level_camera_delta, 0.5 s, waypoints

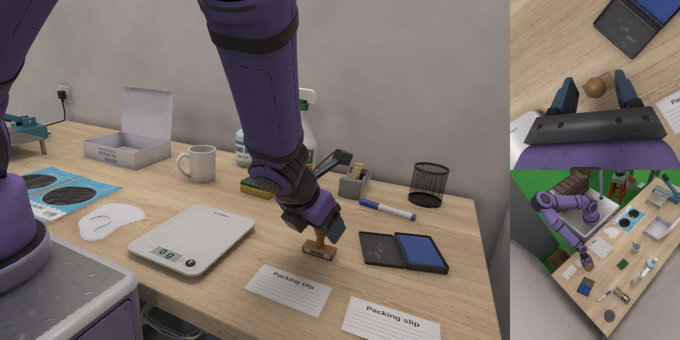R 133 307 544, 49 77 41, 64 -1 -77, 60. Camera 372, 1 35 94, 100 -3 0

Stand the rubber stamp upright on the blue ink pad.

R505512505500500500500
